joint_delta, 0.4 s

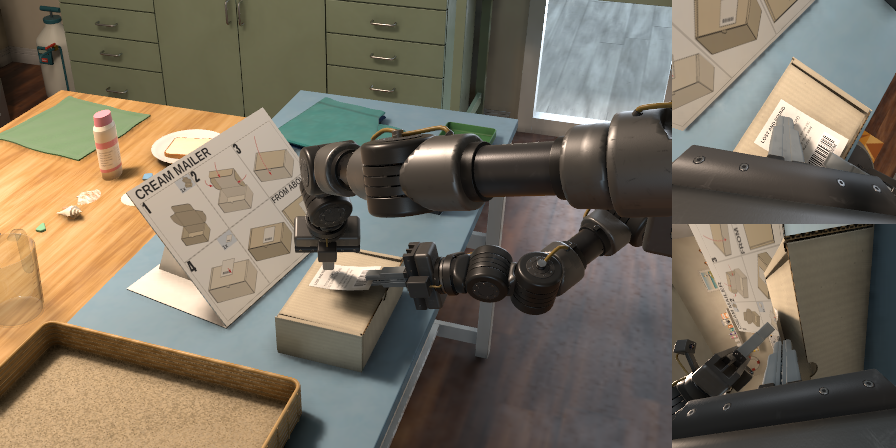R joints 14 3 -63 78 52 -21 105, 567 -28 97, 96 8 -26, -26 -2 -97, 0. L joints 73 -2 -107 44 -42 8 74, 654 -27 108, 18 -40 -90, -91 -41 0, 0. Torso joints 882. Base. Camera 101 1126 982, 36 -77 -53, -91 -41 -1

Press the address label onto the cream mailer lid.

R501500501498498499502512 L479478488447515518482501 B500500500
